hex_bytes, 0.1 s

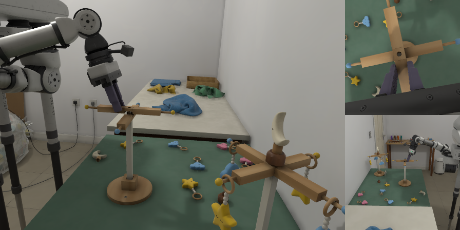R -142 182 633, 34 94 -2, -6 0 -100, 21. Base. Camera 456, 1 30 95, 100 -5 0

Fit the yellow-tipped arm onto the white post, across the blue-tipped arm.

7FB8017FE800800800FFF800800800
